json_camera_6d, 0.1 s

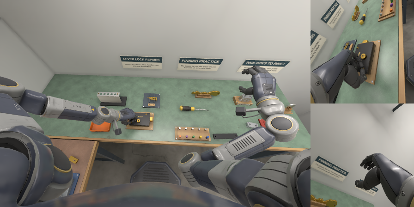R 382 -99 515, 8 -31 95, 7 -95 -31, 50, tips 15 14 124, 21 79 126, 4 79 125, -12 80 122, -28 82 109. L -151 117 756, 0 52 85, -81 50 -31, 0, tips 18 -36 106, 20 -55 108, 7 -45 63, -10 -42 57, -22 -42 52. Base. Head 3 58. Camera 739, 0 -53 -85
{"right": {"position": [0.382, -0.099, 0.515], "rotation": [-0.994, -0.091, 0.059, 0.068, -0.947, -0.314], "gripper": 0.050, "thumb": [0.015, 0.014, 0.124], "index": [0.021, 0.079, 0.126], "middle": [0.004, 0.079, 0.125], "ring": [-0.012, 0.080, 0.122], "little": [-0.028, 0.082, 0.109]}, "left": {"position": [-0.151, 0.117, 0.756], "rotation": [0.582, 0.692, -0.426, -0.813, 0.496, -0.305], "gripper": 0.000, "thumb": [0.018, -0.036, 0.106], "index": [0.020, -0.055, 0.108], "middle": [0.007, -0.045, 0.063], "ring": [-0.010, -0.042, 0.057], "little": [-0.022, -0.042, 0.052]}, "base": [0.000, 0.000, 0.000], "head": [0.054, 1.012]}

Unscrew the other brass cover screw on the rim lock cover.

{"right": {"position": [0.381, -0.100, 0.516], "rotation": [-0.994, -0.092, 0.059, 0.069, -0.947, -0.313], "gripper": 0.050, "thumb": [0.015, 0.014, 0.124], "index": [0.021, 0.080, 0.126], "middle": [0.004, 0.079, 0.125], "ring": [-0.012, 0.080, 0.122], "little": [-0.027, 0.082, 0.109]}, "left": {"position": [-0.152, 0.118, 0.757], "rotation": [0.715, 0.596, -0.366, -0.699, 0.608, -0.376], "gripper": 0.000, "thumb": [0.018, -0.043, 0.102], "index": [0.021, -0.046, 0.103], "middle": [0.007, -0.045, 0.063], "ring": [-0.010, -0.043, 0.056], "little": [-0.022, -0.042, 0.052]}, "base": [0.000, 0.000, 0.000], "head": [0.055, 1.012]}
